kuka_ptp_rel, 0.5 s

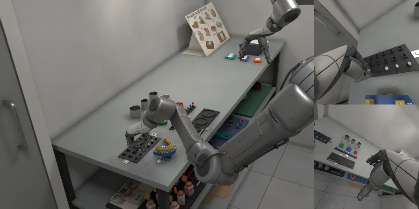R joints 56 77 -45 129 -119 80 -115, 515 -249 308, 0 0 -100, 100 0 0, 104, tips 9 -10 133, 25 112 135, 7 113 135, -11 113 131. L joints 32 15 -27 75 -5 -79 64, 731 237 36, 0 0 -100, -85 -53 0, 1, tips 16 -37 134, 17 -61 135, 7 -47 78, -10 -43 69. Torso joints 861. Base. Camera -137 938 843, 64 -60 -48, -72 -69 -8

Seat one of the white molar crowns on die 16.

R: PTP_REL {A1 0.09, A2 0.05, A3 0.06, A4 -0.05, A5 0.17, A6 0.03, A7 -0.08}
L: PTP_REL {A1 -1.10, A2 6.69, A3 -0.83, A4 10.60, A5 12.35, A6 2.93, A7 -16.45}
L: GRIP(0.2)
L: SET_ring({ring_x 0.0, ring_y 0.0, ring_z -1.0})
SET_torso({t1 -1.2})
